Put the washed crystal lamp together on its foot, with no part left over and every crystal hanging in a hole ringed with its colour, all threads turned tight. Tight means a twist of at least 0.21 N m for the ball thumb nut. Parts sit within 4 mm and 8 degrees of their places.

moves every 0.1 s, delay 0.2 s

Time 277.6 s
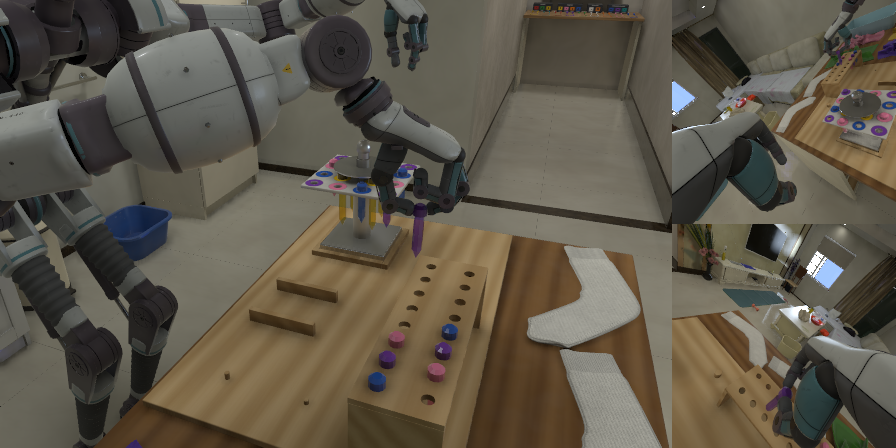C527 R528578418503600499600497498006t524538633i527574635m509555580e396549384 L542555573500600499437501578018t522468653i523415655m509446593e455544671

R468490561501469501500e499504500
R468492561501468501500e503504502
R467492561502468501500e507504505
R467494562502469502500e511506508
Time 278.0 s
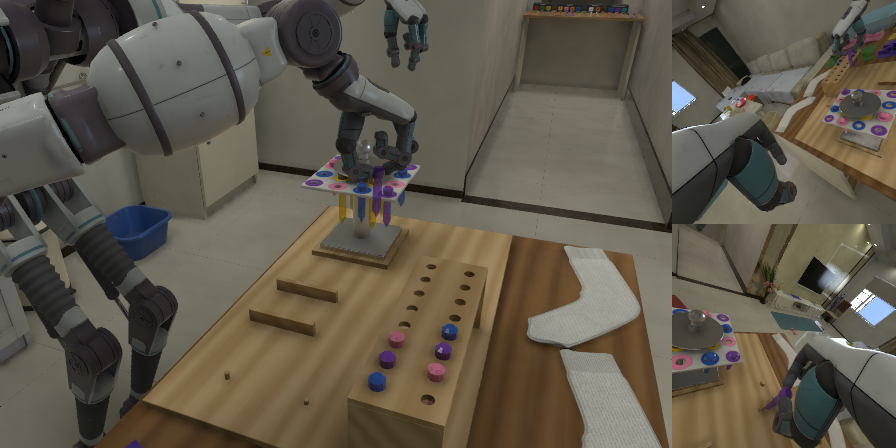C527 R514573445504600499590497544007t524538633i527574635m509556578e393549382 L542555573500600499437501578018t522468653i523415655m509446593e455544671

R467494562501470502500e515506511
R468497563501471501500e518506513
R468500562501472501500e520507515
R470505558501475501500e519509515
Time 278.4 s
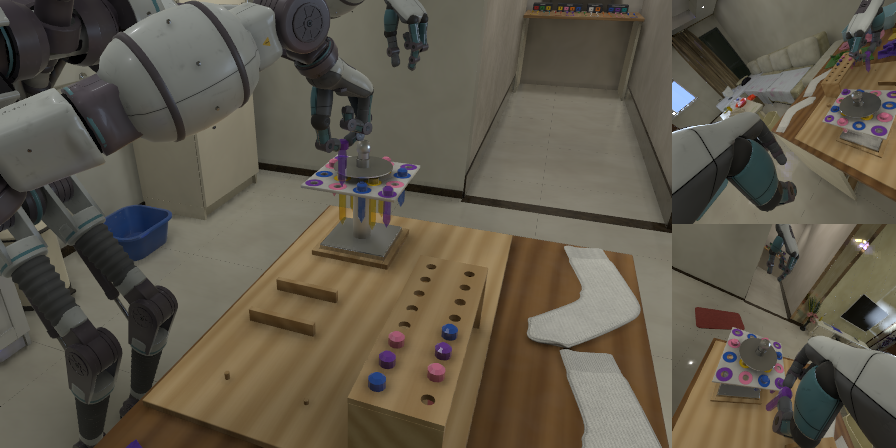C527 R501571469503600501565497576007t524538633i527574635m509556578e398551385 L542555573500600499437501578018t522468653i523415655m509446593e455544671

R474510548501480501500
R482515533501486501500
R492517517
R498515505501497501500
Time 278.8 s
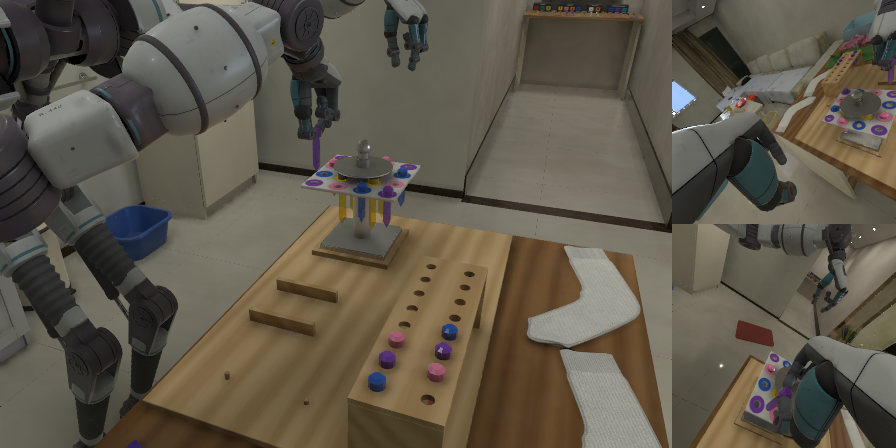C527 R491574489502600502540497591007t524538633i527574635m509556578e404555391 L542555573500600499437501578018t522468653i523415655m509446593e455544671

R500508500
hold
hold
R501506501501501500500
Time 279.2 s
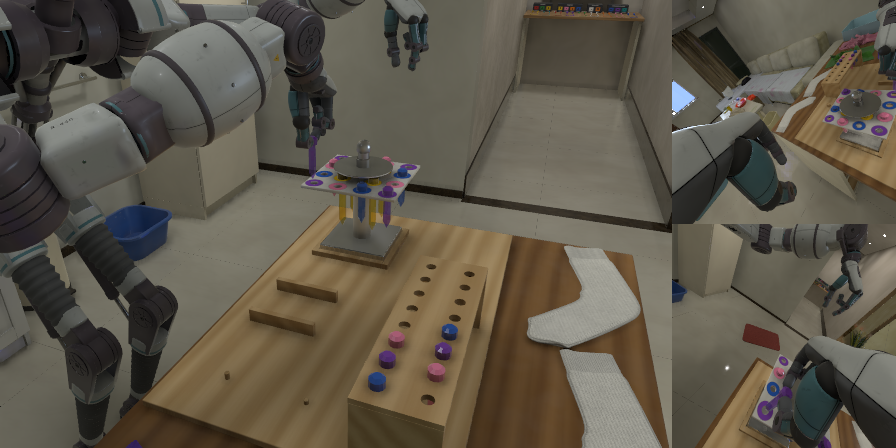C527 R490578490501600503538497592007t524538633i527574635m509556578e404558391 L542555573500600499437501578018t522468653i523415655m509446593e455544671

R502513501502500500500
R502524500502500500500
R501530499
R500534500e493515499
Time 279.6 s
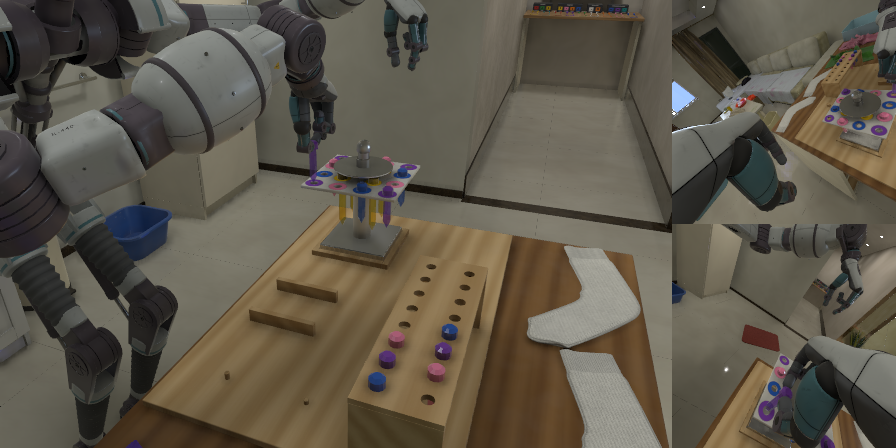C527 R491582490501600505538495592007t524538633i527574635m509556578e403561392 L542555573500600499437501578018t522468653i523415655m509446593e455544671

R500531500
R500524500
R500517500
R500508500
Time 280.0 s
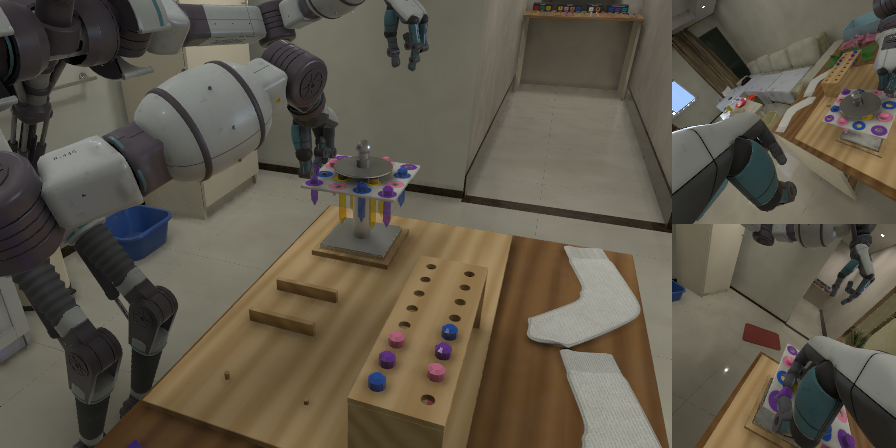C527 R491595490501600505538495592007t524538633i527574635m509556578e401567392 L542555573500600499437501578018t522468653i523415655m509446593e455544671

hold
hold
Rt501505498i501495497
Rt500502499i500498499
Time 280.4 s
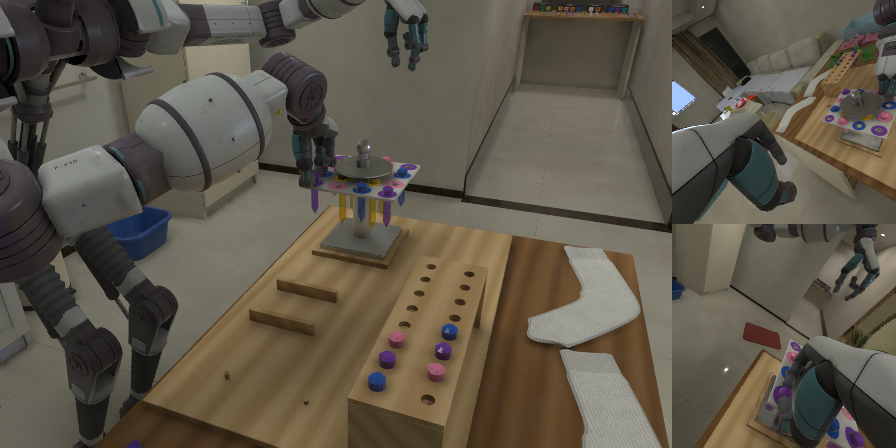C527 R491597490502600505538495592007t524538633i527574635m509556578e400568392 L542555573500600499437501578018t522468653i523415655m509446593e455544671

R500499500t500499500i500501500
R500497500
R500491500t500499500i500501500
R501483499t500499500i500501500
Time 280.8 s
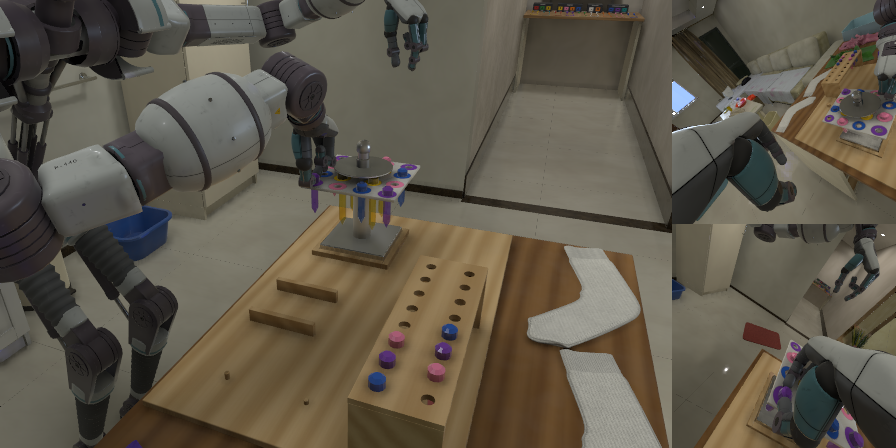C527 R491596490502600505538495592009t524537633i526575636m509556578e400568392 L542555573500600499437501578018t522468653i523415655m509446593e455544671

R503477493500503500500t500497500i499503500
R508476483500507500500t500493501i499509499m500499504
R516482465500514500500t500494500m500498509e488485487
R523489450500519500500t500498500i499505500m500498509e483486484
